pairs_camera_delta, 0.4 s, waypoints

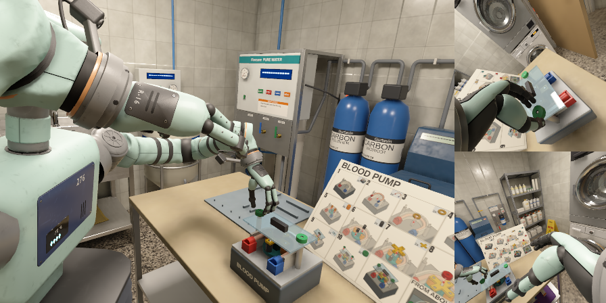R -31 -16 328, 19 32 93, 95 17 -25, 81, tips 13 -10 103, 18 89 104, 3 90 105. L 89 149 729, -5 96 28, -71 -23 67, 31, tips 13 -18 105, 19 -60 105, 5 -61 105. Base. Camera 516, 5 -96 -28

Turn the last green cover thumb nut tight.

R: position x=-1 y=+0 z=+0 rotation rx=-0.1 ry=+0.2 rz=-0.1 | L: position x=-20 y=-47 z=-5 rotation rx=-1.3 ry=-3.9 rz=-8.9 grip=+30 thumb thumb_x=-1 thumb_y=+14 thumb_z=+0 index index_x=+1 index_y=-16 index_z=+0 middle middle_x=+0 middle_y=-14 middle_z=+0 | base forward=+0 left=+0 turn_left=+0.0
